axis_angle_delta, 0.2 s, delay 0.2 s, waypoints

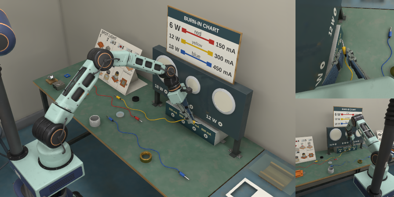R 684 -185 133, 20 -43 -88, -91 -41 -1, 12. Base. Camera -380 -1050 1229, 54 61 -58, 74 -67 -1

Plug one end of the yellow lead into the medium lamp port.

position: -0.4 -5.7 2.8; rotation: 0.00 0.00 1.00 16.8; gripper: 0.0
base: 0.0 0.0 0.0
